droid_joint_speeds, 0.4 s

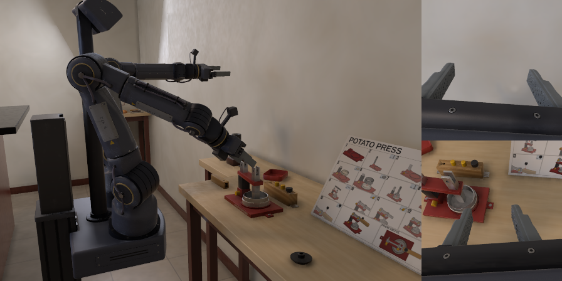R joints 47 -27 24 132 45 32 108, 387 -268 218, 75 16 -64, 21 -98 -1, 54. L joints -15 3 -24 85 76 9 72, 608 366 485, 100 1 0, 1 -97 -23, 101. Torso joints 521. Base. Camera -130 -1226 500, 38 90 -20, 92 -39 -2

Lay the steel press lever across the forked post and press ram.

[0.00, 0.00, 0.00, 0.00, 0.00, 0.00, 0.00, 0.51, 0.65, 0.41, 0.42, -0.54, -0.67, 0.52, 0.67, 0.08, 0.000, 0.000, 0.000, 0.000]
